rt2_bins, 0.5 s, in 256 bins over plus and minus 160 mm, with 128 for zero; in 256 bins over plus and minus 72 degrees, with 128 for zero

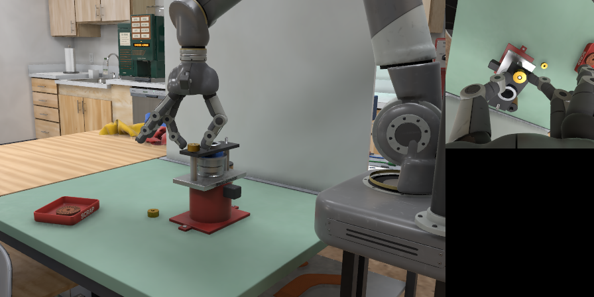R 501 109 208, 0 0 -100, 86 51 0, 32, tips 0 -29 176, 30 115 165, 0 27 178, -30 117 164. Camera -218 831 415, 64 -74 -22, -75 -66 1

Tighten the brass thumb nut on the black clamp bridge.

0 128 128 129 128 128 222 201 128 128 128 128 131 126 128 128 128 128 131 126
